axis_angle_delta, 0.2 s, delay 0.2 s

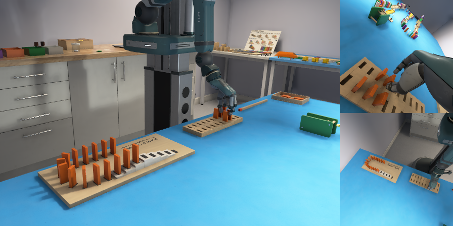R 70 485 63, -2 2 -100, 8 100 2, 18, tips 15 24 125, 16 70 125, 7 44 74. Base. Camera 1097 1077 433, -71 -63 -31, -67 75 2

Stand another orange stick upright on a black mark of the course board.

position: 0.0 0.0 -0.3; gripper: 1.6; thumb: 0.0 0.3 0.0; index: -0.1 -0.2 0.0; middle: 0.0 0.0 0.0
base: 0.0 0.0 0.0
